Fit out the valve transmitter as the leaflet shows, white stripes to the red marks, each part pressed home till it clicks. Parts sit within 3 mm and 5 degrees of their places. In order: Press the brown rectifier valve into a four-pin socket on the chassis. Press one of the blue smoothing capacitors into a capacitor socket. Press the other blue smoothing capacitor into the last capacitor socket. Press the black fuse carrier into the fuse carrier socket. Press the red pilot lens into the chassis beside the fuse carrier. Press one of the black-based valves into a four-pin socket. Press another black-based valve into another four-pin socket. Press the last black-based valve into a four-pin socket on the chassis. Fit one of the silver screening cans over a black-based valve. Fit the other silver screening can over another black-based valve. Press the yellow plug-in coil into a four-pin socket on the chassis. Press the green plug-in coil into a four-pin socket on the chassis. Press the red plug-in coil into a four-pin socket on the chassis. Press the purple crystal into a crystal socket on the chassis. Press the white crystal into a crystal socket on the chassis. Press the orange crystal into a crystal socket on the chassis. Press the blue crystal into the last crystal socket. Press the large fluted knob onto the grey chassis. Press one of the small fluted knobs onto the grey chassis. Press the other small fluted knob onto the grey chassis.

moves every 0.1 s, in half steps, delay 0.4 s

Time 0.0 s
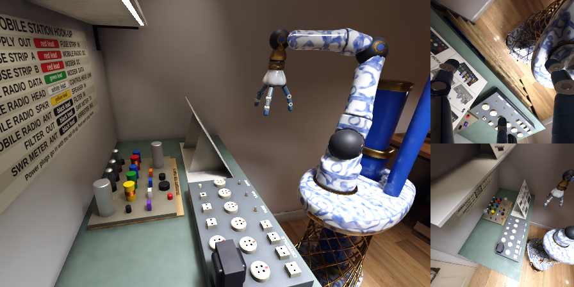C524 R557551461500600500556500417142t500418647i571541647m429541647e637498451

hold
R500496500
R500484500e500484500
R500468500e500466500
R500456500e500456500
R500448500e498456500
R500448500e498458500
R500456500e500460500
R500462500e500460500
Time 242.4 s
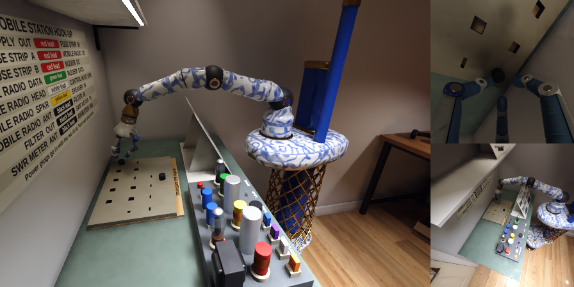C524 R398604452469595493408468477035t500474647i523513646m478513646e496525465

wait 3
R500518500500498500500
R499536502
R497534500499498502500
R500520500
R502512501
R500510500
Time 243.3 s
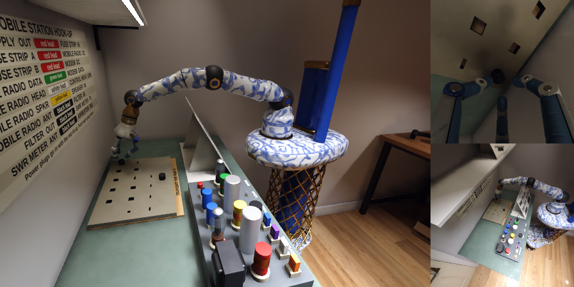C524 R399606452469595492408468476035t500474647i523513646m478513646e496526465

hold
hold
hold
Rt500504500i496498500m503498500
hold
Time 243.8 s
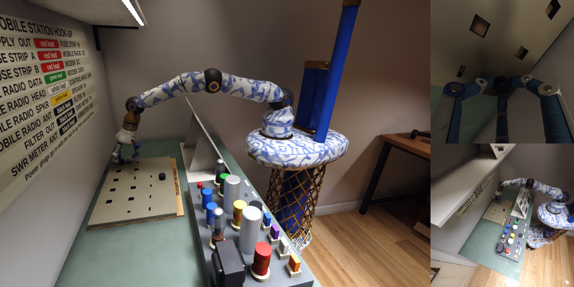C524 R398611452468594492409467476035t500475646i523513646m478513646e495528465

Rm503498500
Rt500503500i496498500m503498500
Rt500503501i496498501m503498501
Rt500503501m503498501
Rt500498501i501500500m504498500
Rt500504498i493496496m506497497
Rt500512494i483490490m516491491
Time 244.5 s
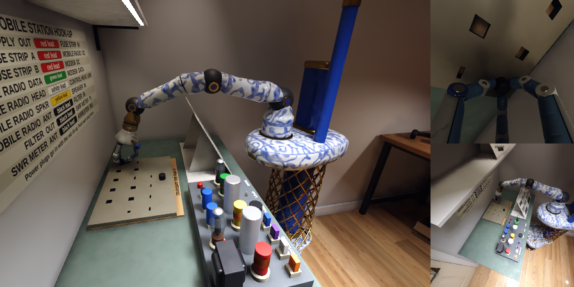C524 R398612452468594492409467476026t500480646i519511646m481511646e495528465

Rt500518490i476486485m522487485
R500488500t500514493i481489489m517490489
R500466500m517491490
R504442498e510470492
R510422492e515458489
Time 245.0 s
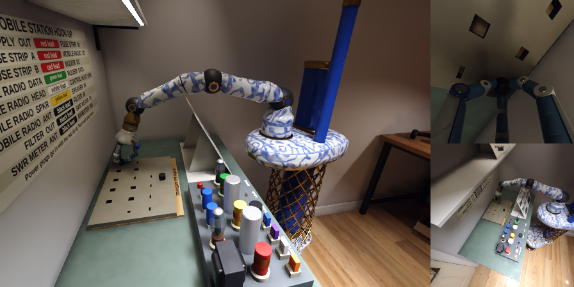C524 R398612452468594492409467476021t500482646i517510646m484509646e495528465

R520412485501500498500e525444488
R532406478t500515493i479488488m519490489e533434484
R547412467t500517491i477486486m522489487e546424476
R563424456500500497500t500519489i474485483m524487484e555424470
R574438449
